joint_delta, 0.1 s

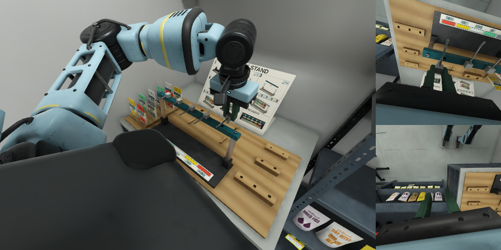R joints 127 41 -83 116 -70 101 -123, 392 -164 1149, 0 0 -100, -34 94 0, 32. L joints 134 56 -100 118 95 -88 68, 456 267 1113, 23 3 -97, -14 99 0, 17. Torso joints 465. Base. Head 51 41. Camera 128 66 1390, 47 58 -66, 78 -63 0

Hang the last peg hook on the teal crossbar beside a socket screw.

R501500500500500501500500 L503525481520489510494483 B500500500 E500500
